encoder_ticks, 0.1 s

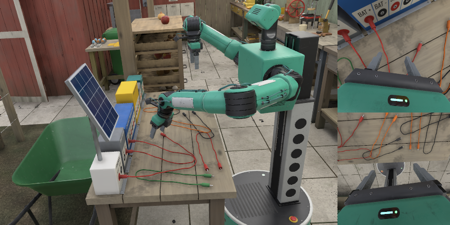R joints 123 40 -87 120 -56 98 -97, 403 -132 1171, 0 0 -100, 0 -100 0, 110. L joints 104 42 -112 102 91 -52 15, 652 152 937, 31 -30 -91, -70 -71 -1, 66. Torso joints 585. Base. Camera 687 1338 1610, -7 -90 -44, -99 12 -8
3448,2505,1059,3412,1413,3161,942,110,3234,2526,775,3208,3082,1461,2223,66,585,0,0,2048

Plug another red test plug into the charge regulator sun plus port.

3449,2505,1059,3411,1414,3162,942,110,3230,2485,785,3238,3085,1468,2207,66,584,0,0,2048
